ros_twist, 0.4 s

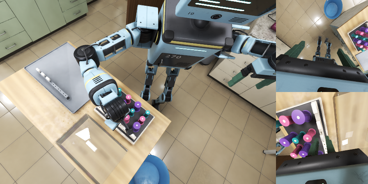R 505 -350 1000, -5 5 -100, 79 -62 -6, 24. L 412 129 1285, 0 0 -100, 0 -100 0, 110. Base. Camera 695 -343 1692, -46 11 -88, -1 99 13

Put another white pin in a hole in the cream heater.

right_twist: {linear: {x: -0.098, y: -0.166, z: 0.070}, angular: {x: -0.02, y: -0.02, z: 0.00}}
right_gripper: {position: 0.024}
left_twist: {linear: {x: 0.000, y: 0.000, z: 0.000}, angular: {x: 0.00, y: 0.00, z: 0.00}}
left_gripper: {position: 0.110}
cmd_vel: {linear: {x: 0.000, y: 0.000}, angular: {z: 0.000}}
